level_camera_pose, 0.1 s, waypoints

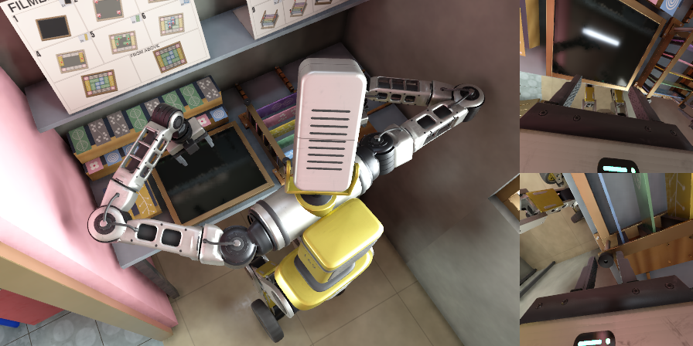R 284 1114 739, 3 100 -6, -31 6 95, 35. L -199 1001 589, 19 98 10, 81 -21 55, 85. Base. Camera 2049, -1 89 46, 100 1 0
R571778435503600494469506595035 L450750397519598510581479555085 B500500500

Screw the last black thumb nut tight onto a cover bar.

R571778435503600494434506575035 L450750397520597511581478555085
